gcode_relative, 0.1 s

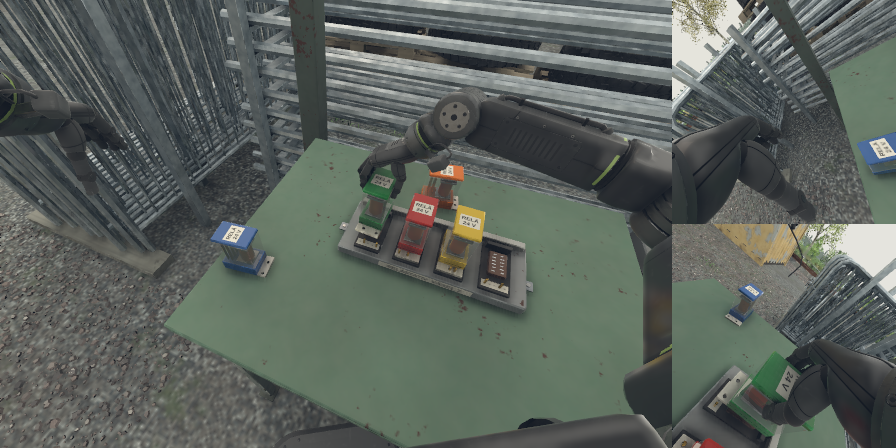R 538 -150 160, -5 4 -100, 51 86 1, 45, tips 13 11 105, 18 69 106, 3 68 105, -11 68 102, -24 67 91. L 495 278 298, 0 0 -100, -100 0 0, 81, tips 13 10 103, 18 -89 104, 3 -90 105, -11 -90 102, -24 -88 86. Base. Camera 130 -10 556, 64 -8 -77, -12 -99 0

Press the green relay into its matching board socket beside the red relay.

T1 G91 G1 X0.1 Y0.0 Z-1.6 A0.0 B0.0 C0.0 S30.4
T1 M100 (thumb) 0.5 -1.2 0.0
T1 M100 (index) -0.4 0.9 0.0
T1 M100 (little) -0.1 -1.4 -0.2
